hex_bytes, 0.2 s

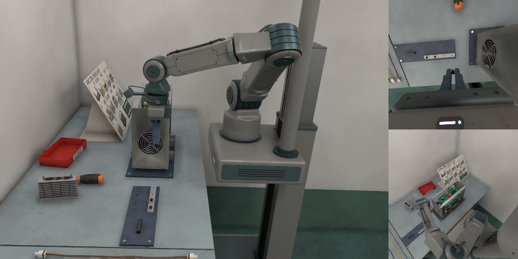R -95 453 1015, -1 100 0, -4 0 100, 8. Base. Camera 639, 2 38 93, 100 -6 0

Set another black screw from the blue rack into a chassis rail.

7FB875690800800800F2F800800800
